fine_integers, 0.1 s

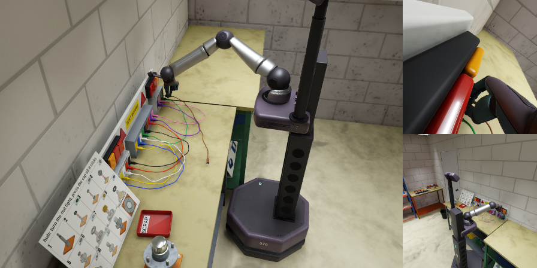R 683 -121 923, 10 1 -100, 7 -100 0, 7, tips 14 35 124, 24 57 125, 6 58 125, -10 43 56, -22 42 51. Base. Camera 54 1603 2070, 19 -76 -62, -97 -24 0
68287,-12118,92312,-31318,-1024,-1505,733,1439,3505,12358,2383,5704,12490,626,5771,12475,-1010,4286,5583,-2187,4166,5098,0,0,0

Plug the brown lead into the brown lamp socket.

68486,-12143,92233,-31319,-1033,-1521,0,1639,5505,11658,2183,4604,12090,557,4710,11976,-1006,4289,5560,-2129,4095,5131,19,7,3
